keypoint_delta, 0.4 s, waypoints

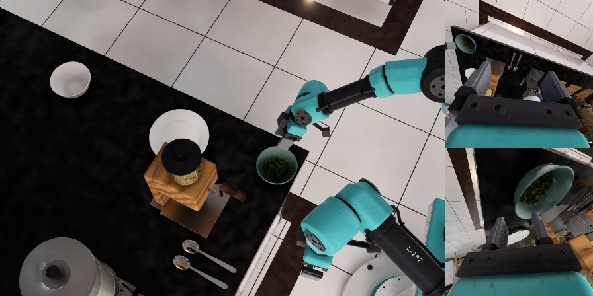R 130 1552 724, -41 86 -29, 1 -31 -95, 45. L 157 1158 274, 0 100 0, -32 0 -95, 94. Camera 1648, -3 91 41, 100 4 0

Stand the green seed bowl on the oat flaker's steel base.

R486530491499498493499503509
